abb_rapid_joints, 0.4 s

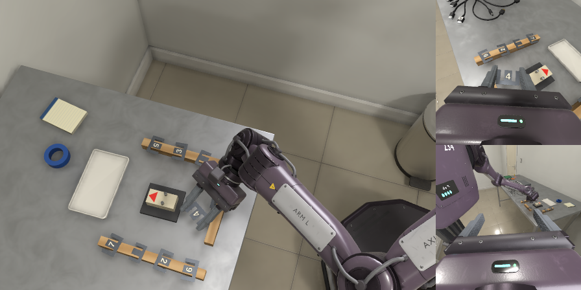R joints 33 71 -28 126 -50 53 -127, 340 -83 411, -27 94 -22, 96 29 5, 110. L joints -4 52 -9 88 -23 -90 -51, 403 601 86, -7 79 -61, 100 10 1, 47. Torso joints 889. Camera 130 712 1043, 36 -24 -90, -58 -81 -1
T_ROB_R: MoveAbsJ [33.2,71.2,-27.8,125.6,-49.6,53.2,-126.9], vmax, fine, tool0;
T_ROB_R: g_MoveTo 110.0;
T_ROB_L: MoveAbsJ [-3.9,52.4,-8.9,87.9,-23.0,-89.5,-51.2], vmax, fine, tool0;
T_ROB_L: g_MoveTo 46.8;
Set_torso [889.4];

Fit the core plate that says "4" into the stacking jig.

T_ROB_R: MoveAbsJ [33.2,71.3,-27.8,125.6,-49.6,53.1,-126.9], vmax, fine, tool0;
T_ROB_L: MoveAbsJ [-6.7,62.0,-15.6,90.8,-18.2,-75.2,-56.2], vmax, fine, tool0;
T_ROB_L: g_MoveTo 37.1;
